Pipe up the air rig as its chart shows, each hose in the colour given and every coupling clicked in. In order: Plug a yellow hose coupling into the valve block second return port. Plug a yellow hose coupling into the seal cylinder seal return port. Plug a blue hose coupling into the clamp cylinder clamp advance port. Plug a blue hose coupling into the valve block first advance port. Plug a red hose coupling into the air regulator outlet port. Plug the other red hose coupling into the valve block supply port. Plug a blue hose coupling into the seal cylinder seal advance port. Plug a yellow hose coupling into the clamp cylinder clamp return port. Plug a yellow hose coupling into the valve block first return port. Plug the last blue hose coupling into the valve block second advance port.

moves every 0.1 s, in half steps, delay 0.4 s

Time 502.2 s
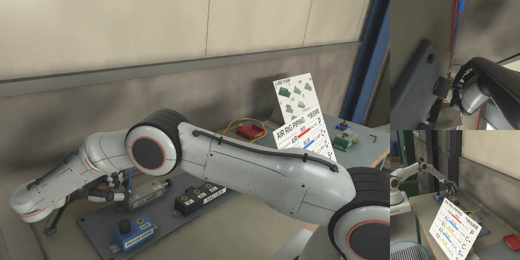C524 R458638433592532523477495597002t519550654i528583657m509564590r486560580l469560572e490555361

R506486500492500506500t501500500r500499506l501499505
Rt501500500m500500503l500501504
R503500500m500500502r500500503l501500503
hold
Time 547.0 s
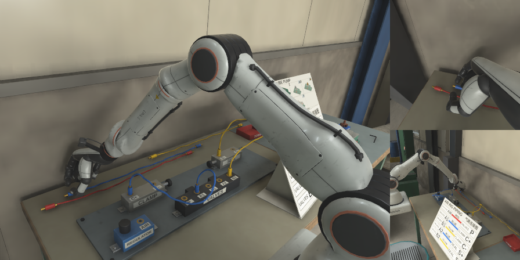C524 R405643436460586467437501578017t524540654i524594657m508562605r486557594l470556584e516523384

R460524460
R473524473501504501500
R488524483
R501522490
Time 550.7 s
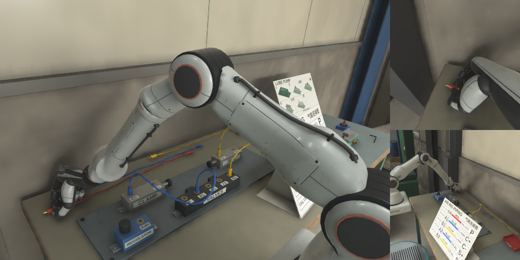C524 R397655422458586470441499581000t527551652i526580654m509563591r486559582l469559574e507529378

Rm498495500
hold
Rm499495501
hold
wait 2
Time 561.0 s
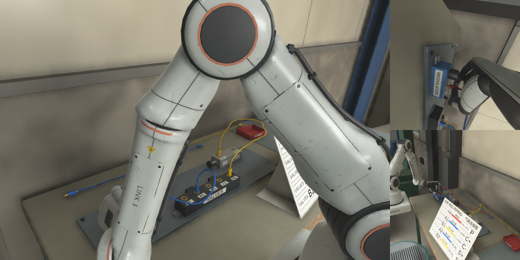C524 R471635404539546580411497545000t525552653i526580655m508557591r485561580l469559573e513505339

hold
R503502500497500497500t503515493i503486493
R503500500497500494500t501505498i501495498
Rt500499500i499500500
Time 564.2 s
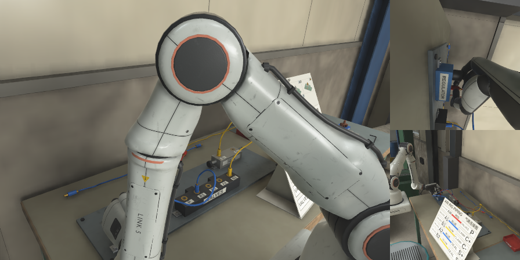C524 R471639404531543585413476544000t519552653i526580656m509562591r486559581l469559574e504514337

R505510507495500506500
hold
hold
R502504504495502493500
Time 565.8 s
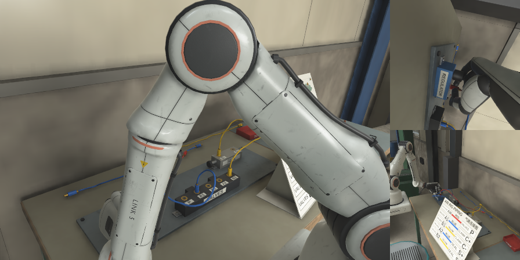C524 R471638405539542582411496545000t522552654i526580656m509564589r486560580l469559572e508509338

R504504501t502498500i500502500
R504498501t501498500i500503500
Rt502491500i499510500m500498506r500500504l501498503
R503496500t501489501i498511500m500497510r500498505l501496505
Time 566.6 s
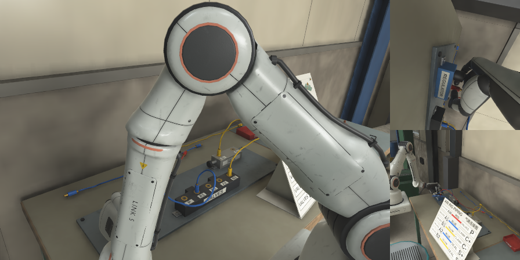C524 R471639405539542582411495545010t523544654i525588657m509563593r486560582l469558574e508510338

R484466464r500500503l501500502
R482456461r500500503l501500502
R485440469499500501500i501498499l501500503
R496424496497498503500
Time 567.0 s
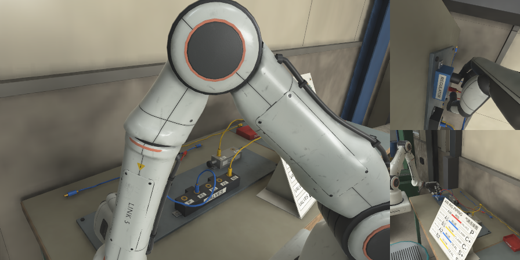C524 R468636400539542582411495545017t524539655i524594657m509561604r486557590l469556580e509509335

R503418532496498504500i500499500
R503430568496500507500
R503446590498500509500
R507458602499500510500
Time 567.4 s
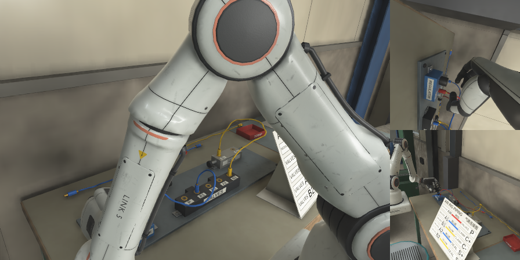C524 R465626393538543582410495544017t524539655i524594657m509561605r486557594l470556583e515503331

R510468604498500511500
R511474609498500511500
R514480606497498509500
R515484604497496509500
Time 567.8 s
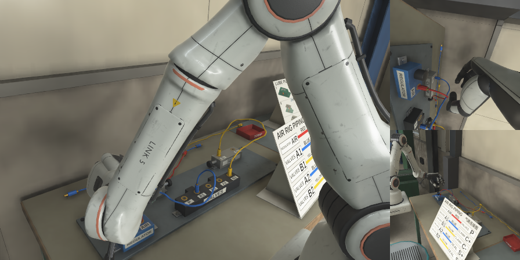C524 R465612408535547581411492544016t524540655i524593657m509561605r486557594l470556584e528493338

R518486607497496509500
R521490607497496509500
R524492607496494507500
R525494605496494507500
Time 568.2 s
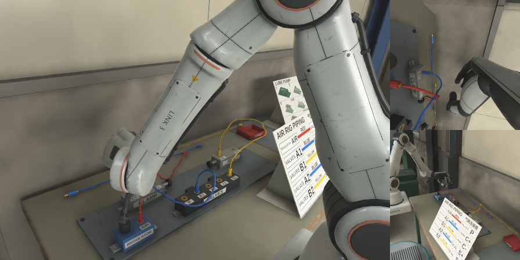C524 R467607431532552579411487544016t524540655i524593657m509561605r486557594l470556584e535491347

R528494605496494507500
R530496606495494506500
R532496606495494506500
R534500602495494506500
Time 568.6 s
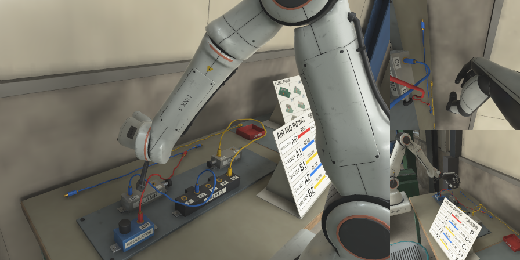C524 R470605454528555579411485542016t524540655i524593657m509561605r486557594l470556584e539490356

R536502602494496503500
R538506603493496502500
R541512600494494500500
R542520596494494497500
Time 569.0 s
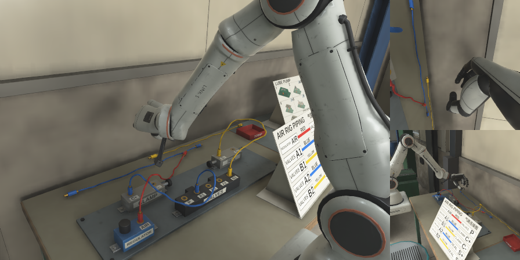C524 R476605477523559577410484540016t524540655i524593657m509561605r486557594l470556584e542492366

R543534592494496497500
R543550586494496495500
R541566573494494492500
R536578558495494493500
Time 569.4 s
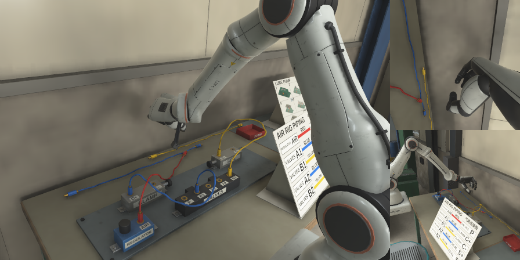C524 R484607499522563575408487538016t524540655i524593657m509561605r486557594l470556584e545496377

R531592545495494493500
R525600532497492492500
R518590519497492494500
R507572507497494500500
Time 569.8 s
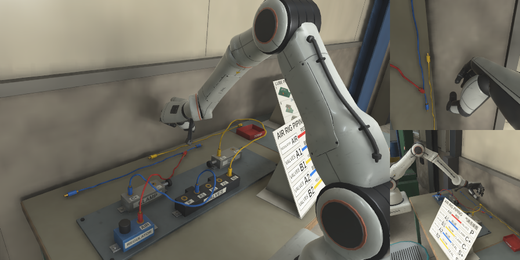C524 R493618517523565572407494535016t524540655i524593657m509561605r486557594l470556584e546506390

R501544499497496503500
R500520494
hold
hold
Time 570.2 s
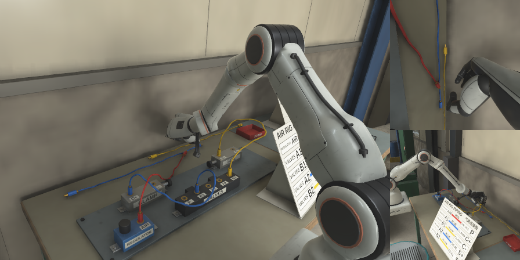C524 R498638524523566571405500531016t524540655i524593657m509561605r486557594l470556584e545518402

hold
hold
hold
R499498499
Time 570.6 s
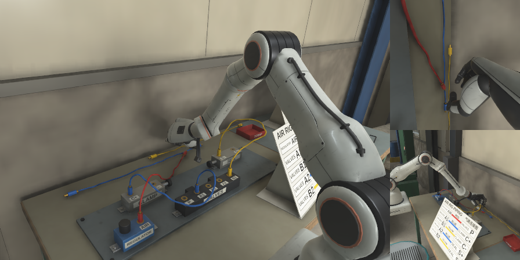C524 R498642523522567571405499530016t524540655i524593657m509561605r486557594l470556584e545522404

R497498497
hold
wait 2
R506520503501496499500
R510540507501492499500
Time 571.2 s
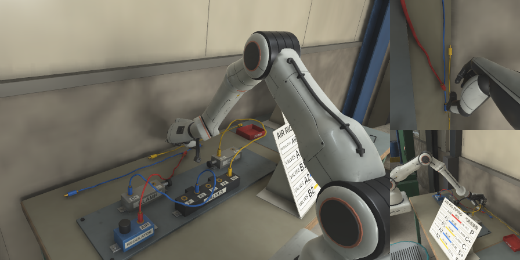C524 R497642523522567571405499530016t524540655i524593657m509561605r486557594l470556584e545522404

R512544505
R510530501501496501500
R513520495
R521512492
R527504492500500500500
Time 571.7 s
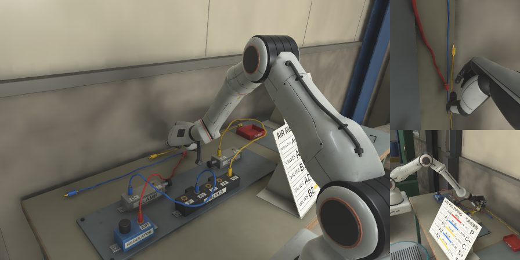C524 R498646524520567571404500527016t524540655i524593657m509561605r486557594l470556584e545525407

R527500492
R511500497
R494502500
R489508500
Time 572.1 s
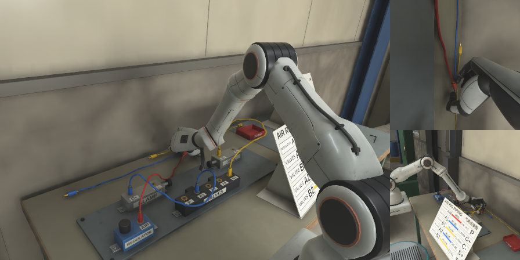C524 R501652524519567572403500526016t524540655i524593657m509561605r486557594l470556584e546528409

R493510499
R499508499
hold
Ri500501500
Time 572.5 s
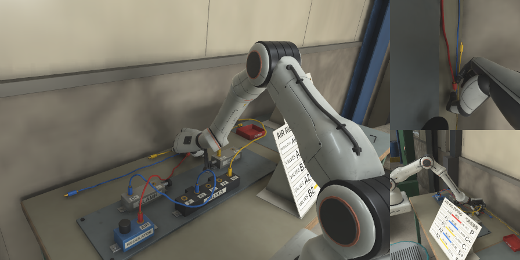C524 R503653523519567572403500525016t524540655i524593657m509561605r486557594l470556584e547527409

Rt502501500
Rt501503500i500498500
Rt501505500i500496500
hold
Ri500495500
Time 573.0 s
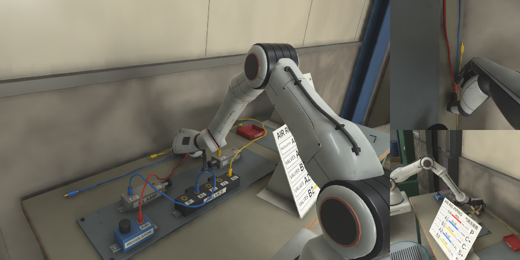C524 R502653524519567572403500526016t523539654i524593656m509561605r486557594l470556584e547528409

Rt501502500
Rt501502500i501495500
Rt501502500i501495500
Rt501503500
R504508496t501503500i501495500
Rt500503500i500495500
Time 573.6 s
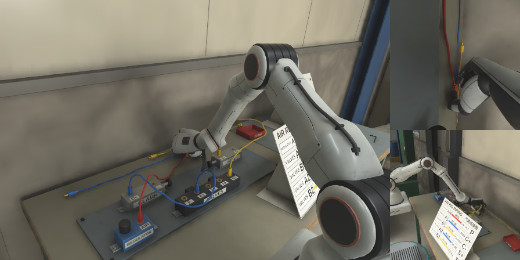C524 R502653524519567572403499525009t524544654i525589656m509561605r486557594l470556584e547529409

Rt500503500i500495500
Rt500503500i500495500
Rt501503500i501495500
Rt500499500i500499500
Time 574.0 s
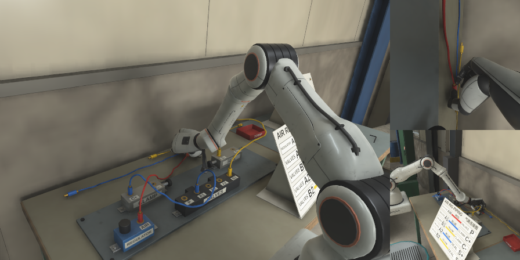C524 R501653524519567572403499525004t524548654i525585657m509561605r486557594l470556584e547529409

Rt501507497i501492496m500501499r500501498l500500499
Rt502516492i503484491m500500496r500500496l500500496
Rt503522488i504479487m500500495r500500496l501501496
Ri504480489m500500495r500500496l501501496
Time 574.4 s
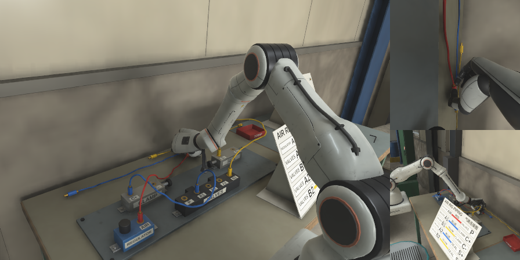C524 R501653524519566572403499525001t524550655i525582657m509561605r486557594l470556584e547529409

Rt504522488i504479488m500500495r500500496l501501497
Rt504522489m500500496r500500496l501501497
Rm500500496r500501496l500501497
Rm500500496r500501496l500501497
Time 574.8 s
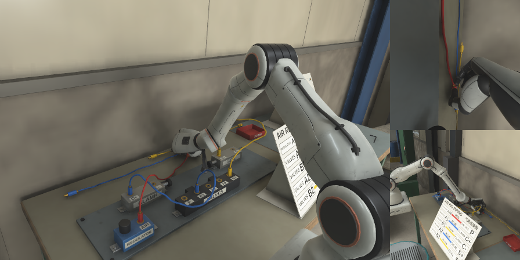C524 R502653524519566572403499526000t524551654i528581656m509562600r486557590l470557580e547529409

Rm500500496r500501496l500501497
Rm498495497
hold
Rl500500499
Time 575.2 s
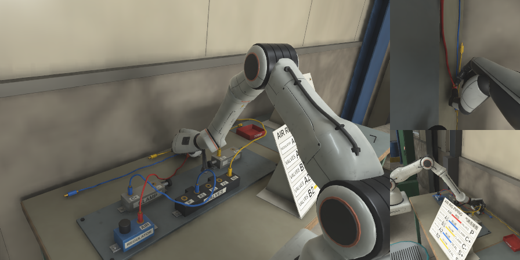C524 R502653524519567572403500525000t523551654i526581656m509562594r486558584l470558576e547529409

hold
hold
hold
hold
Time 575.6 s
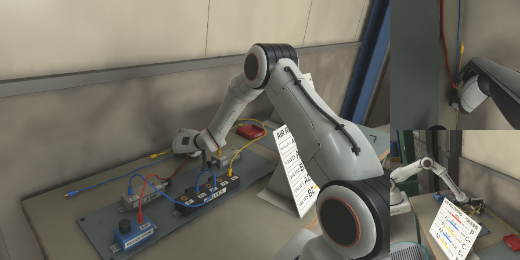C524 R502653524519567572403500525000t523551654i526581656m507557591r486558582l469559574e547529409

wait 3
R504482493496498502500
R504452487493496505500
R500414489495498509500
R495396490495502512500
R493388490495504514500
R494390486496504516500
R495394482496504519500
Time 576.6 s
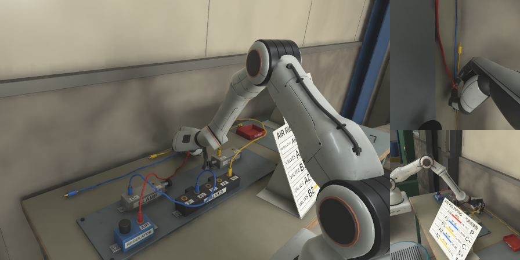C524 R502647522516569571403498524000t524551655i526581656m507557591r486558582l469559573e549521406

R495396476495504520500
R495398468491502522500
R496408458488498522500
R498424452487496523500
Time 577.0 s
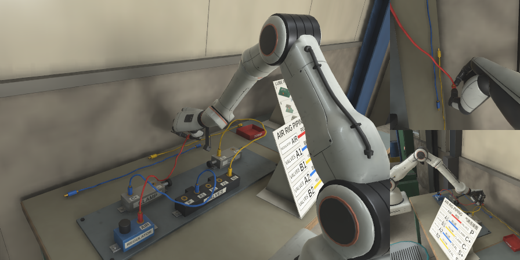C524 R500627520511572569404490526000t524551655i526581656m507557591r486558582l469559573e552511399

R501442449482496522500
R501458446478494521500
R502468445475492521500
R503480440471490520500
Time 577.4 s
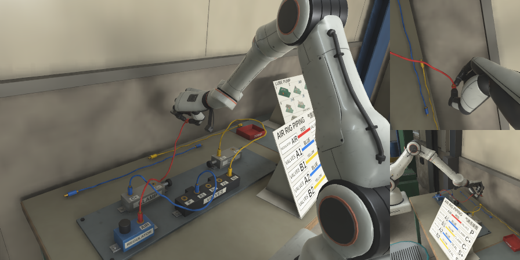C524 R498604512498577564407475527000t524551655i526581656m507557591r486558582l469559573e558498386

R505488439468488517500
R507492436465488514500
R507496436464488513500
R508498439464488510500
